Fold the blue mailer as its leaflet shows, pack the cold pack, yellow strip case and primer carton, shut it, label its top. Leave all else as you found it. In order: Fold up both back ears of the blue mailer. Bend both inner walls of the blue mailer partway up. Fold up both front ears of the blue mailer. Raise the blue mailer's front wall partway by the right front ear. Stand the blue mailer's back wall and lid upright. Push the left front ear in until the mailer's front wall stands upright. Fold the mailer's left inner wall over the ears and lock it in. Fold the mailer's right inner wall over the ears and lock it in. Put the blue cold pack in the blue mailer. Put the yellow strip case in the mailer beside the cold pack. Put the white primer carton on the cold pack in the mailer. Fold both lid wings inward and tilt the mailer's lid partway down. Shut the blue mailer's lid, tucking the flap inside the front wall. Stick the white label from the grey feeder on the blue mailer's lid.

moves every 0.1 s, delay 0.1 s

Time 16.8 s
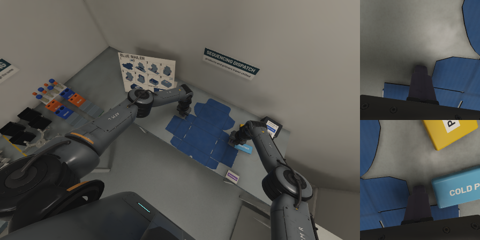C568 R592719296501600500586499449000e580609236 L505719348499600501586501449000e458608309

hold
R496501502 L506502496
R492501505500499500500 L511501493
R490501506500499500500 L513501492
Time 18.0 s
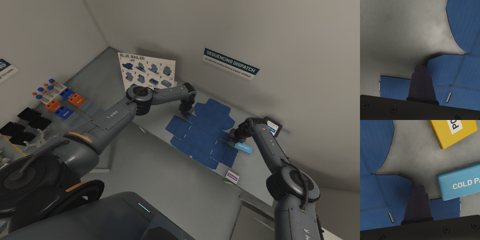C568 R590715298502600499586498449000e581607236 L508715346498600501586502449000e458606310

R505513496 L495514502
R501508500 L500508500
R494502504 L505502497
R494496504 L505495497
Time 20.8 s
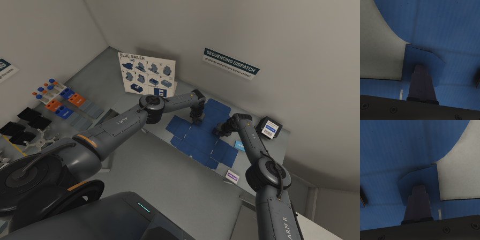C568 R566716311487599508585516450000e568609243 L532717332514599492585484450000e469609303

R501499499 L499499500
R504491497499500499500 L496491502501500502500
R509483495498500497500 L491483505502500504500
R514481492497500495500 L487481509503500505500
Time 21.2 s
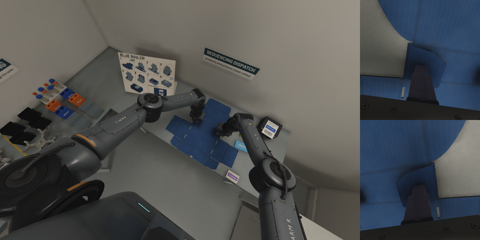C568 R568713310489599507585513450000e573607241 L530713333511599494585488450000e466607306

R518484489496500495500 L482484511503500505500
R522490487497500496500 L478490513502500504500
R524495483498500497500 L473495514501500503500
R523498472 L465498507501500502500
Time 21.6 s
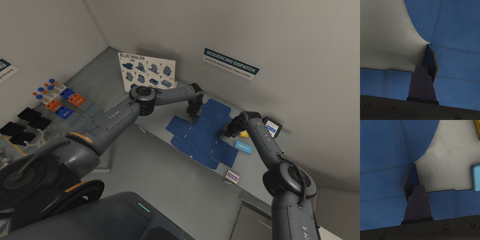C568 R577708304495600503586506449000e582604237 L520708338505600497586495449000e459604311

R522499462499500498500 L456499501501500502500
R522500455 L450500497501500502500
R521499454499500499500 L449499497501500502500
R522499454498500498500 L449499498
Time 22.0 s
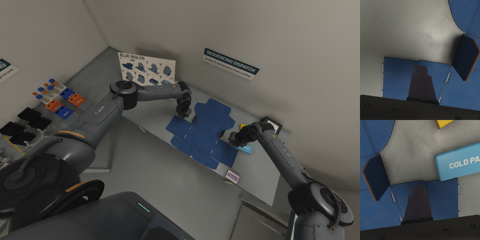C568 R588707286498600502586503449000e599603221 L499707338502600499586498449000e437603317

R522500454 L449500498501500502500
R522503454499500499500 L449502498
R521507457499500498500 L453507497500500502500e464494499
R513519471 L467519498
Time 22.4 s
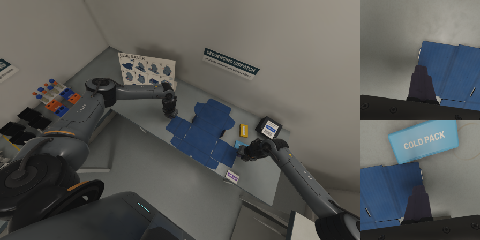C568 R598709264501600500586499449000e609602204 L475709337499600500586501449000e418600317

R506529486499500500500 L485528500
R502526495 L495526500
R500517499 L499518500501500500500
R500508501 L501509500
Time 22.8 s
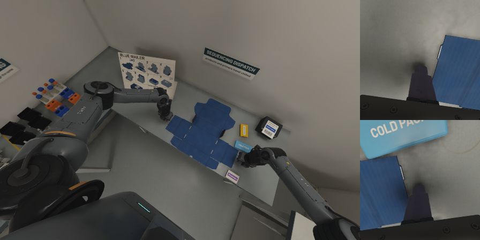C568 R599719262501600499586499449000e607606203 L473719337499600501586502449000e418605315

R500503500
hold
hold
R493501504 L509501496
R487501508 L516501493
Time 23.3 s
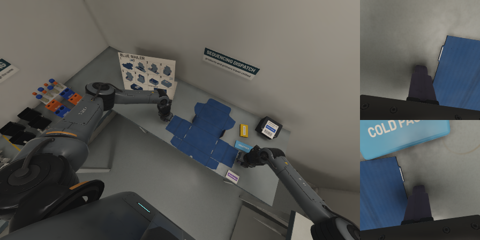C568 R598719263501600499586499449000e607607203 L473719336498600501586502449000e419605315

R486501508500500500500 L516501492
R492501505 L510500495
R496497502 L505496496
R496491502 L505491497
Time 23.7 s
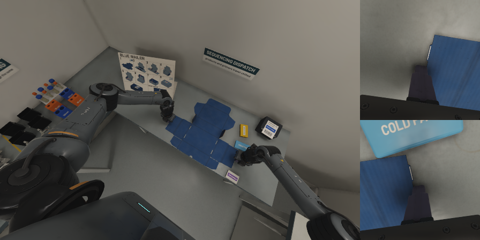C568 R595719264502600499586498449000e606607205 L477718335498600501586503449000e421606315

R495485504 L506485497
R494484505 L507484497
R497494503 L504494499499501499500
R500506500 L500506501
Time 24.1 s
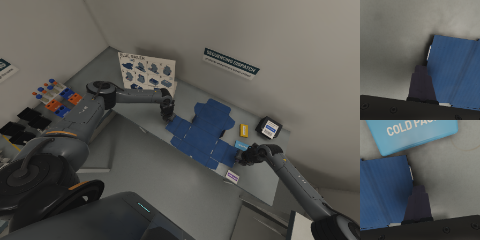C568 R595714265502600499586497449000e607605205 L477714334497600502586503449000e420604316

R503513498 L497512502
R505513497 L496513502
R501508499e498501503 L500508500
R495502503 L506502496
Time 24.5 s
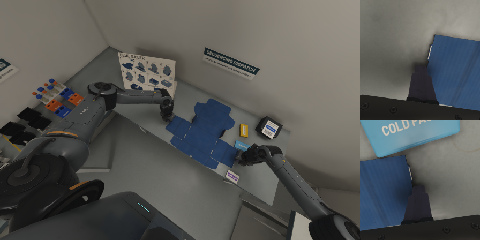C568 R596719264501600499586498449000e606607205 L476719335498600501586502449000e421606315

R495495505 L506495497
R495491503 L505491497
R493486504501500502500 L507486497499500498500
R490483506 L510483495
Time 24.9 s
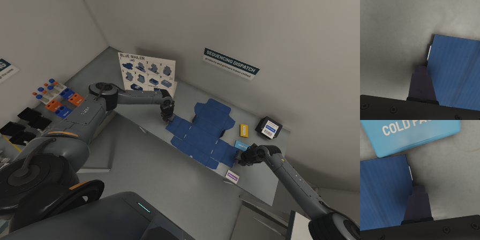C568 R595716264502600499586498449000e607605205 L477716334498600501586503449000e421605315

R488481508501500502500 L513480493499500498500
R484480511 L517479491
R477481514502500502500 L523482487499500497500
R471485518503500503500 L529486484498500496500
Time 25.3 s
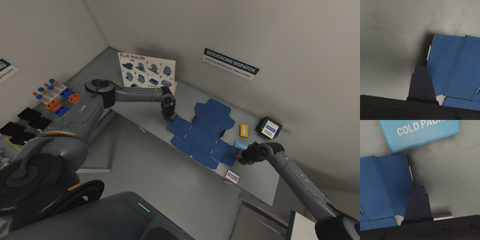C568 R590707267501600499586499449000e608602206 L482707332499600501586502449000e421602317

R468495520503500505500 L533494481497500495500
R471503517502500505500 L529503481497500496500
R477506513502500504500 L523507485498500496500
R482509509502500502500 L518509489499500497500
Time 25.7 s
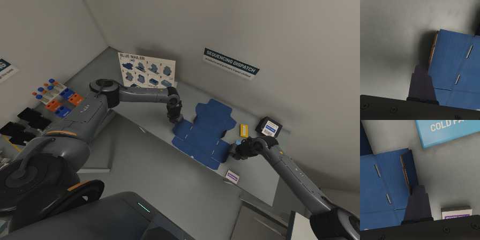C568 R578706275495600503586506449000e604605211 L495706324505600497586495449000e427604316

R490507505 L509507494
R498502500 L501502498
R509496494499500499500 L491496505501500501500
R518492489498500497500 L482492511502500503500
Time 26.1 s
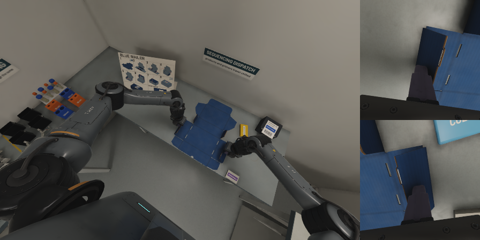C568 R576707276495600503586506449000e604605211 L496708323505600497586494449000e427604316

R526493485498500497500 L474492516502499504500
R528494480498500497500 L470494515502499503500e482488504
R518491472 L468491502501500502500e474488502
R501489465 L468489486
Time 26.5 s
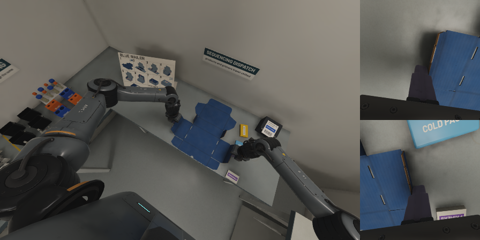C568 R587703266499600501586501449000e609601204 L483703328500600500586500449000e418600317

R485493460 L471494468
R472501459e506500478 L476501456
R465512469499500499500 L489512455500500501500
R465522483 L502522461
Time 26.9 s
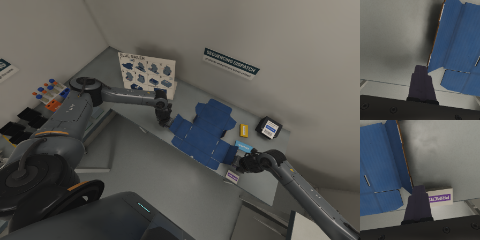C568 R579703251500600500586500449000e612602194 L473702314500600500586500449000e408601315

R473530498499500499500 L511530475501500501500
R483534507 L514534487
R491528507 L510528496
R496518503 L504518499
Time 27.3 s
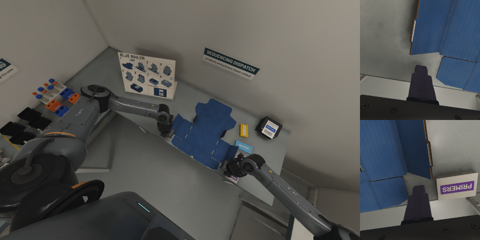C568 R568717250501600499586499449000e606610200 L478717304499600501586502449000e416609312

R499509501 L501509500
R500503500
hold
L500501500
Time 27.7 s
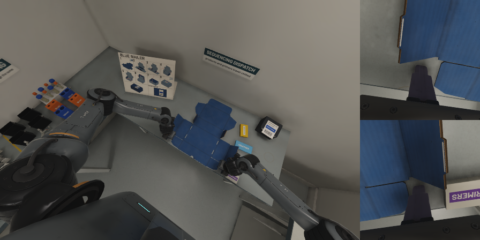C568 R568719251501600499586499449000e605611200 L478719304499600501586502449000e416610312

R499501501 L502501499
R495501504 L511501496500501500500
R490501507 L520501491
R490501506500500500500 L518501492
R494500503 L510500495
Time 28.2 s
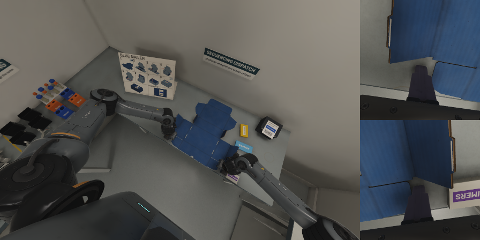C568 R565719252501600499586499449000e604612202 L483719302498600501586502448000e421612312

R497496502 L505496497
R496491502 L505491497
R495485503 L507485497
R494484504 L507484497
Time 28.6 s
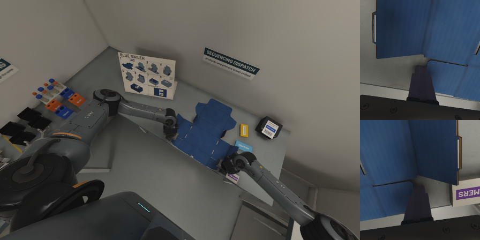C568 R565717252502600498586497448000e604611203 L484717302498600501586503448000e421611312

R498494502 L504494498
R501506500 L499505500
R504512497 L496512502
R504513496 L495513503
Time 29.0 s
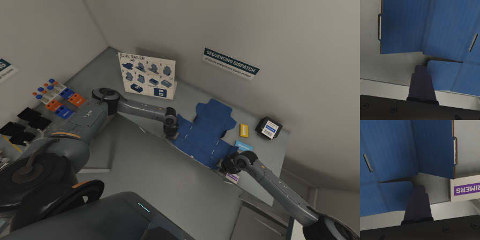C568 R565716253502600499586498448000e605611202 L484716302498600501586502448000e421611312

R501508499 L499509501e503501500
R495502503 L505502497
R495496505 L507495497
R495490504 L505490497
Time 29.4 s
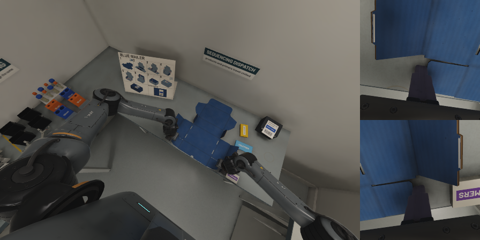C568 R565718252502600498586498448000e604612202 L484718302498600501586502448000e422611312

R493485505501500502500 L507486496
R491483505502500502500 L509483495499500498500
R488481507 L513480493
R484480510501500502500 L516480491499500498500
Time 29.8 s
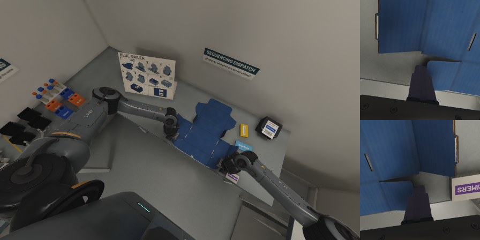C568 R563712253501600500585499448000e605610203 L485712301498600501586502448000e422609314

R478482513502500504500 L522482487498500497500
R473487516503500505500 L527487484497500495500
R469496518503499505500e491503516 L531496480497500494500
R472503517502500504500 L527503482497500496500
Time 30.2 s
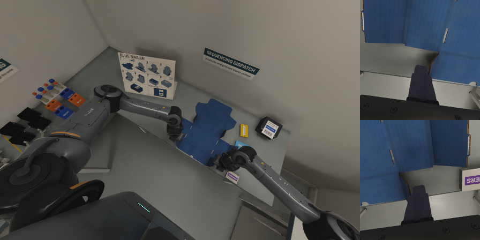C568 R554705259497600502585504448000e603610208 L495705295503600498585497448000e427609314

R476510516503500504500 L524510485497500496500
R479515512503500504500 L521515488498500496500
R484518508503500504500 L515518490498500496500
R489518506502500504500 L510518493498500496500
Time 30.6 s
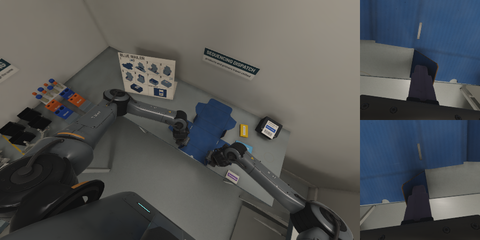C568 R544710265491599506585511449000e598614212 L505710289509599495585490448000e433614311

R494514503502500503500 L505514497498500496500
R498509501502500502500 L502509499
R500505500 L500505500499499499500
R500503500500500501500 L501503499
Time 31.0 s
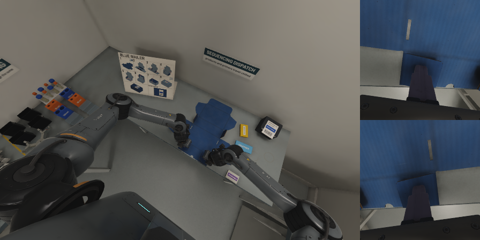C568 R542716266487599508585516449000e597616210 L507716288513599492585485449000e432616310

L500502500
R500501500
hold
R500501500
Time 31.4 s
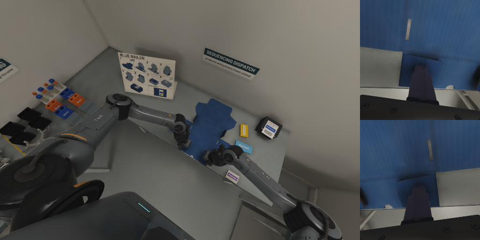C568 R542716267486599508584516449000e597617210 L507716288513599492585484449000e432616309

L500501500
hold
hold
R500499500 L499499500
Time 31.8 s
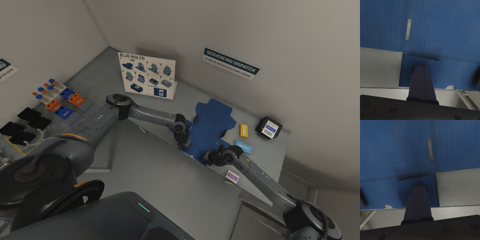C568 R542716267486599508584516449000e597617210 L507716288513599492585484449000e432616309

R504491498499500498500 L496491502501500502500
R509483495498500496500 L491483505502500503500
R514482492497500495500 L487481509503500504500
R517485489497500495500 L483484512504500505500
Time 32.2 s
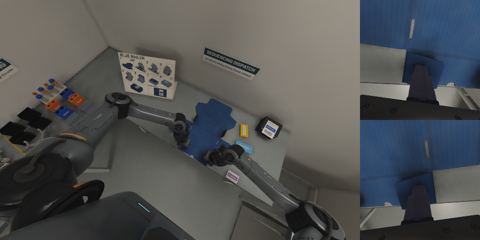C568 R544711265490599506585512449000e599614211 L504711289510599494585488449000e431613311

R522489487497500496500 L479490514503500505500
R523493486499500497500 L478492514501498503500
R515490491504500495500 L485482510500489502500
R504485496509500492500 L497471505500478501500
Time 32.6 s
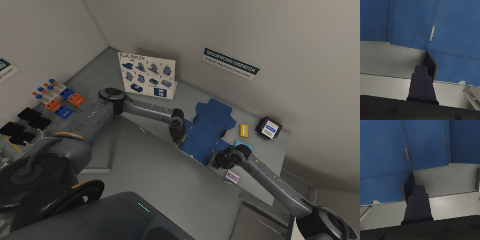C568 R554706259498600506586505448000e604610206 L495704295505600497589495455000e425609314

R499482498512500490500 L511471504500471501500e511485508
R496483497514501490536 L522478503499468502540e528479511
R492487497513501490500 L533489503499468502540e541481508
R489492496512500490500 L540498503500468502540e546491500
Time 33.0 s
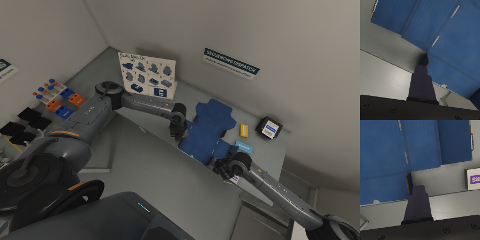C568 R552699258511597523586503448000e605610203 L502695297504600499600496494000e435602317

R487495496511500492500 L542502503500468502540e547495495
R489496495509500493500 L543505502500467501540e544500491
R492497497507500495500e493507505 L539513503500467501540e537509486
R494498498504500497500e495504504 L533521503500468501540
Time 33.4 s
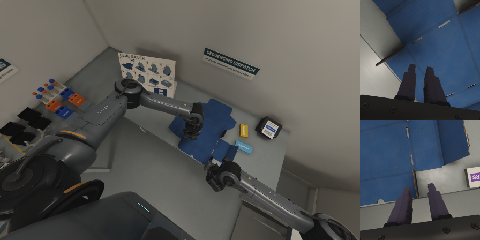C568 R547697256522590538586501449036e602614204 L520697298502600500591498542034e455603313

R497499499502500498500e497503502 L527529503500469501539
L524532503500471500500
L518529502500476500500
R500500500 L513521502500482500500
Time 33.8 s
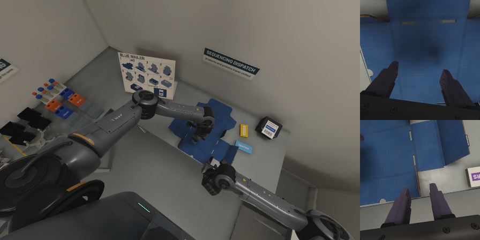C568 R546696256524588540586500449036e602615204 L532709299500600500562500578080e466611304

L507511502500490500500
L502503501
L500500500501500500500
hold
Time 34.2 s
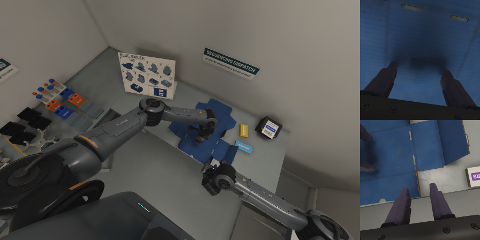C568 R546696256524588540586500449036e602615204 L535714300500600500552500586080e469612302

L500500499500500500500
R500502500 L500501500
R499509501500501500500 L500505502
R498517502 L501509502500501500500
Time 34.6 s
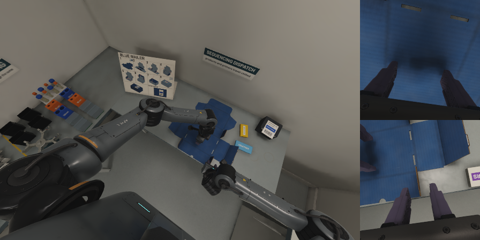C568 R546697256524588540586500448036e601614205 L535714300500600500552500586080e469613301

R498520502 L500511502
R499518502500500500464 L500510501
R498514502 L499511499
R498510501 L499512498
